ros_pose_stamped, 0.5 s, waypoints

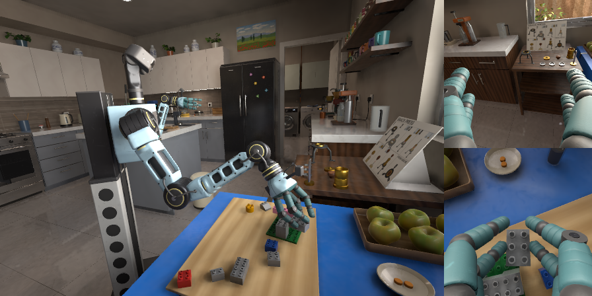R 508 -551 106, 33 -56 -76, -86 -51 0, 18, tips 19 -17 131, 19 17 131, -19 22 132, -19 -22 132. L 377 422 423, 91 -38 -19, -40 -90 -14, 112, tips 19 66 131, 19 -66 131, -19 -66 131, -19 66 131. Base. Camera 180 -997 439, 23 95 -23, 97 -25 -6
right_pose: {position: {x: 0.5081, y: -0.5511, z: 0.1063}, orientation: {x: 0.816, y: -0.465, z: 0.298, w: 0.171}}
right_gripper: {position: 0.0176}
right_thumb: {thumb_x: 0.0186, thumb_y: -0.0172, thumb_z: 0.1309}
right_index: {index_x: 0.0186, index_y: 0.0166, index_z: 0.1310}
right_middle: {middle_x: -0.0186, middle_y: 0.0218, middle_z: 0.1324}
right_ring: {ring_x: -0.0186, ring_y: -0.0218, ring_z: 0.1323}
left_pose: {position: {x: 0.3766, y: 0.4222, z: 0.4235}, orientation: {x: 0.744, y: -0.203, z: 0.632, w: 0.081}}
left_gripper: {position: 0.1117}
left_thumb: {thumb_x: 0.0186, thumb_y: 0.0661, thumb_z: 0.1310}
left_index: {index_x: 0.0186, index_y: -0.0662, index_z: 0.1310}
left_middle: {middle_x: -0.0186, middle_y: -0.0662, middle_z: 0.1310}
left_ring: {ring_x: -0.0186, ring_y: 0.0662, ring_z: 0.1310}
base: {forward: 0.0000, left: 0.0000, turn_left: 0.000}

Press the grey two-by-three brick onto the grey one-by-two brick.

right_pose: {position: {x: 0.5240, y: -0.5179, z: 0.1147}, orientation: {x: 0.899, y: -0.272, z: 0.328, w: 0.098}}
right_gripper: {position: 0.0151}
right_thumb: {thumb_x: 0.0186, thumb_y: -0.0149, thumb_z: 0.1304}
right_index: {index_x: 0.0186, index_y: 0.0156, index_z: 0.1313}
right_middle: {middle_x: -0.0186, middle_y: 0.0126, middle_z: 0.1301}
right_ring: {ring_x: -0.0186, ring_y: -0.0140, ring_z: 0.1306}
left_pose: {position: {x: 0.3768, y: 0.4221, z: 0.4235}, orientation: {x: 0.744, y: -0.203, z: 0.632, w: 0.081}}
base: {forward: 0.0000, left: 0.0001, turn_left: 0.001}
